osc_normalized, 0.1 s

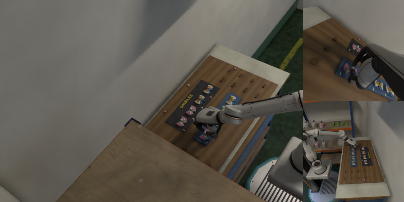R 539 230 881, 0 -1 -100, 100 -7 0, 4, tips 25 49 154, 26 84 157, 9 64 90, -15 61 79, -31 60 72. Base. Camera 72 996 2332, 45 -42 -79, -78 -62 -12

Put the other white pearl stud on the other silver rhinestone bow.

[0.001, 0.000, 0.028, 0.000, 0.000, 0.000, 0.89, 0.000, 0.000, 0.000, 0.000, 0.000, 0.000, 0.000, 0.002, 0.010, 0.000, -0.005, 0.018, 0.000, -0.002, 0.017, 0.000, 0.000, 0.000]
